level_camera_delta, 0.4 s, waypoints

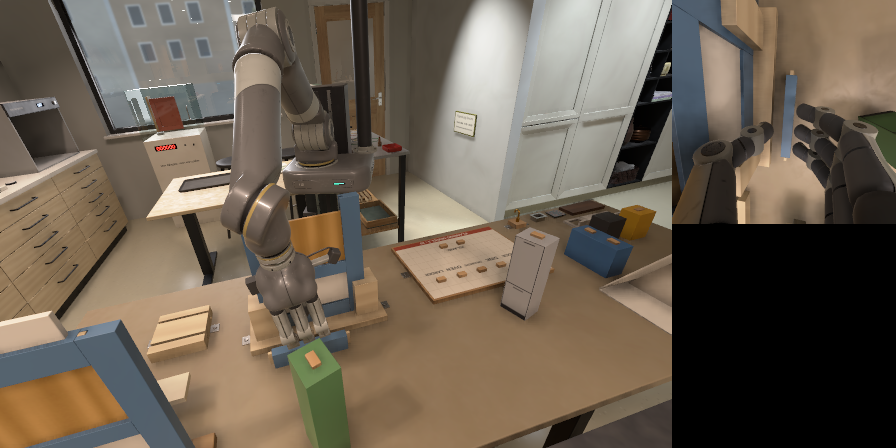R -102 447 442, 10 98 18, 26 14 -95, 27, tips 0 -26 176, 30 25 178, 0 24 178, -30 24 178. Base. Camera 554, -4 47 88, 100 9 0

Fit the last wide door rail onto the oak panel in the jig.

R501570501500500500500t500500500i500500500m500500500r500500500 B500500500
